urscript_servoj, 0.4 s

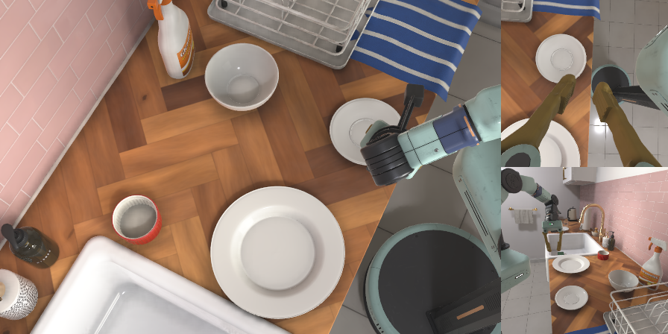R joints -87 36 81 -23 87 -31, 162 257 1133, 37 -40 -84, -81 -57 -9, 24. Torso joints 867. Camera -141 561 1992, 36 -7 -93, -30 -95 -5
servoj([-1.5175, 0.6274, 1.4159, -0.4061, 1.5233, -0.5334])
rq_move(194)
set_torso([0.867])

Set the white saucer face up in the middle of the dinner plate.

servoj([-1.6063, 0.7521, 1.3564, -0.5724, 1.6051, -1.1966])
